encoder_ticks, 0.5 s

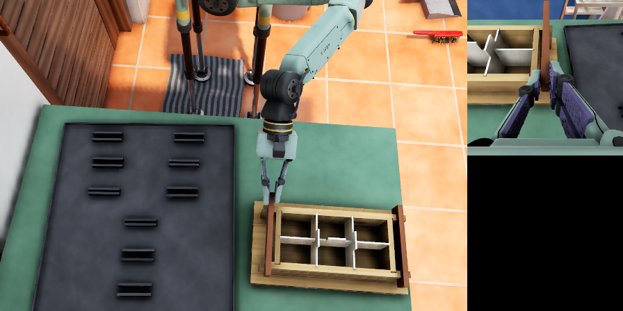R joints -84 107 79 116 105 52 -46, 805 164 135, 78 1 -63, 0 -100 -1, 11. Torso joints 595. Base. Camera 1089 78 1048, -38 -1 -93, -7 100 2
1095,3264,2947,3368,3237,2638,1528,11,595,0,0,2048

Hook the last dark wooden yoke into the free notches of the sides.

1096,3250,2966,3379,3268,2630,1513,0,595,0,0,2048
